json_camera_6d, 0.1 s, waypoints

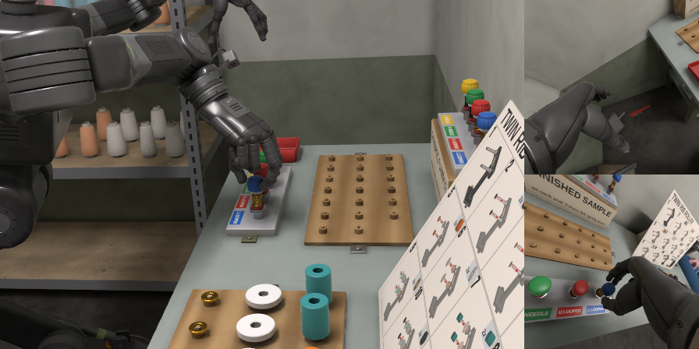R -12 5 1084, 9 92 37, 83 13 -55, 32, tips 15 23 124, 24 70 125, 6 70 125, -10 40 66, -22 39 59. L -57 -315 1563, 7 92 38, -99 11 -8, 96, tips 15 12 123, 21 -106 124, 4 -106 125, -13 -107 122, -28 -104 102. Base. Camera 508, -7 -92 -39
{"right": {"position": [-0.012, 0.005, 1.084], "rotation": [0.553, -0.358, 0.752, 0.828, 0.134, -0.545], "gripper": 0.032, "thumb": [0.015, 0.023, 0.124], "index": [0.024, 0.070, 0.125], "middle": [0.006, 0.070, 0.125], "ring": [-0.010, 0.040, 0.066], "little": [-0.022, 0.039, 0.059]}, "left": {"position": [-0.057, -0.315, 1.563], "rotation": [0.118, 0.375, -0.919, -0.991, 0.109, -0.083], "gripper": 0.096, "thumb": [0.015, 0.012, 0.123], "index": [0.021, -0.106, 0.124], "middle": [0.004, -0.106, 0.125], "ring": [-0.013, -0.107, 0.122], "little": [-0.028, -0.104, 0.102]}, "base": [0.000, 0.000, 0.000]}

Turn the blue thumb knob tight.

{"right": {"position": [-0.012, 0.006, 1.082], "rotation": [0.253, -0.390, 0.885, 0.963, 0.009, -0.271], "gripper": 0.032, "thumb": [0.015, 0.023, 0.124], "index": [0.024, 0.071, 0.125], "middle": [0.006, 0.070, 0.125], "ring": [-0.010, 0.039, 0.065], "little": [-0.022, 0.039, 0.059]}, "left": {"position": [-0.056, -0.315, 1.563], "rotation": [0.118, 0.377, -0.919, -0.991, 0.110, -0.082], "gripper": 0.096, "thumb": [0.015, 0.012, 0.123], "index": [0.021, -0.106, 0.124], "middle": [0.004, -0.106, 0.125], "ring": [-0.013, -0.107, 0.122], "little": [-0.028, -0.104, 0.102]}, "base": [0.000, 0.000, 0.000]}
